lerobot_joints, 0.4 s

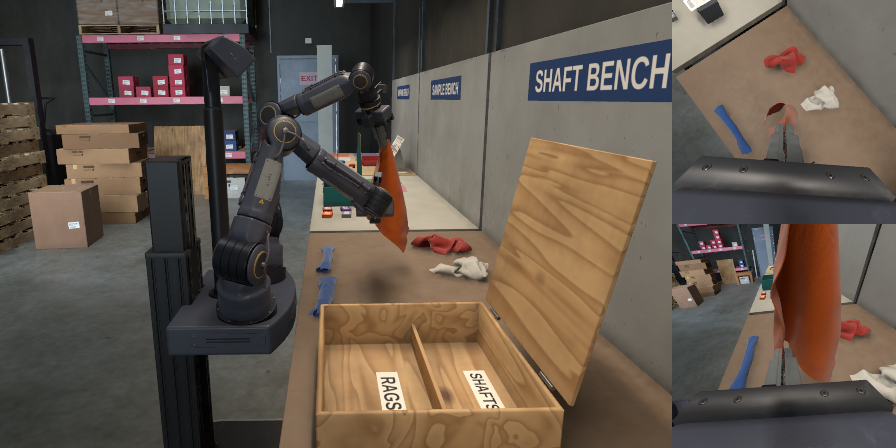R joints -67 48 -56 104 102 75 -123, 420 167 1025, 3 95 -32, 100 -3 0, 2. L joints -49 13 -23 63 -39 100 61, 452 228 1236, 31 33 -89, 73 -68 1, 2. Torso joints 436. Base. Camera 294 -1454 1374, 0 97 -23, 100 -1 -1
{"right_j1.pos": -67.0, "right_j2.pos": 48.2, "right_j3.pos": -56.3, "right_j4.pos": 104.1, "right_j5.pos": 101.8, "right_j6.pos": 75.0, "right_j7.pos": -123.1, "right_grip.pos": 2, "left_j1.pos": -48.8, "left_j2.pos": 13.5, "left_j3.pos": -23.3, "left_j4.pos": 63.3, "left_j5.pos": -38.9, "left_j6.pos": 100.4, "left_j7.pos": 61.2, "left_grip.pos": 2, "t1.pos": 436.3, "forward.pos": 0.0, "left.pos": 0.0, "turn_left.pos": 0.0}

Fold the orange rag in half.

{"right_j1.pos": -70.6, "right_j2.pos": 43.5, "right_j3.pos": -65.0, "right_j4.pos": 104.0, "right_j5.pos": 87.3, "right_j6.pos": 75.6, "right_j7.pos": -115.6, "right_grip.pos": 0, "left_j1.pos": -46.3, "left_j2.pos": 16.6, "left_j3.pos": -23.9, "left_j4.pos": 59.3, "left_j5.pos": -31.6, "left_j6.pos": 105.3, "left_j7.pos": 65.8, "left_grip.pos": 0, "t1.pos": 435.8, "forward.pos": -0.2, "left.pos": 0.0, "turn_left.pos": 0.0}
